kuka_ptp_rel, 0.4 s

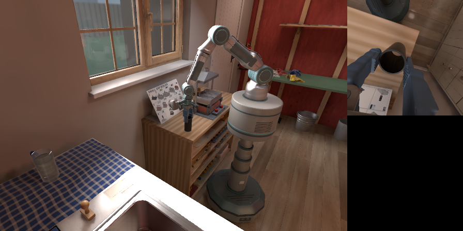R joints -93 48 111 0 21 44, 4 504 128, 0 1 -100, -76 66 1, 56. Torso joints 342. Base. Camera -1179 694 822, 87 -7 -48, -8 -100 1

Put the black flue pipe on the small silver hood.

PTP_REL {A1 -0.07, A2 -1.33, A3 0.21, A4 -0.01, A5 1.14, A6 0.08}
GRIP(45.8)
